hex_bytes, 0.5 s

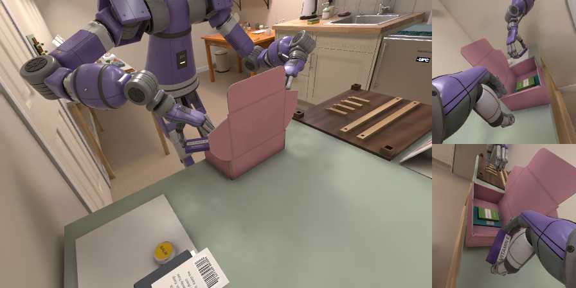R -110 359 555, 0 100 0, 100 0 4, 69, tips 15 6 125, 21 90 125, 4 91 125, -12 91 121. L 196 339 753, -19 94 -28, 53 34 78, 46, tips 15 -16 124, 21 -77 125, 4 -77 125, -13 -78 121. Base. Camera 1261, -8 56 83, 99 14 0

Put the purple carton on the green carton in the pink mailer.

A55C9A81680180A3046EF80080080080080080080080080080080080080080080080080080085B800800800800800800800800800800800800800800800
